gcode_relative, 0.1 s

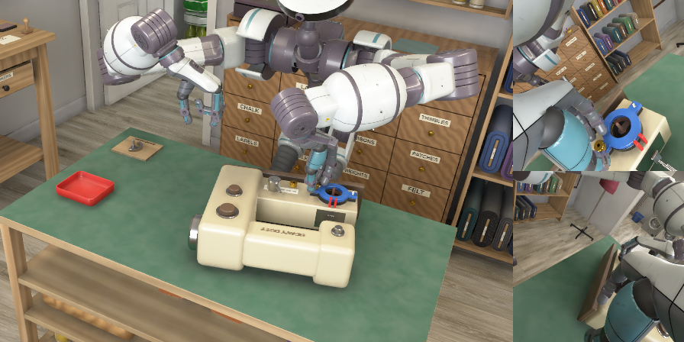R 690 -91 212, 0 0 -100, -27 96 0, 26, tips 21 26 153, 22 90 154, 9 54 93. L 699 236 139, -3 1 -100, 99 -16 -3, 25, tips 21 -35 153, 33 -81 155, 9 -81 154. Base. Camera 1873 537 874, -80 -31 -52, -41 91 8

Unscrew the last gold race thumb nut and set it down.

T1 G91 G1 X0.0 Y0.0 Z0.0 A0.0 B0.0 C0.0 S26.4
T2 G91 G1 X0.0 Y0.0 Z0.0 A0.0 B0.0 C0.0 S15.3
T2 M100 (thumb) 0.0 -1.3 0.0
T2 M100 (middle) 0.0 1.0 0.0
